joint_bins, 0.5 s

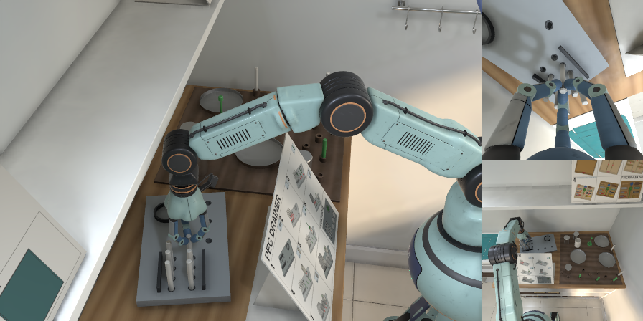R joints -12 49 60 0 66 -106, 630 138 132, 0 1 -100, -48 88 1, 6, tips 0 -10 145, 9 6 146, -10 6 145. Torso joints 310. Base. Camera 324 1054 1148, 15 -76 -64, -98 -17 -2

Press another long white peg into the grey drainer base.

128 131 126 129 128 127 0 128 128 128 128 128 128 128 128 128 128 128 128 128
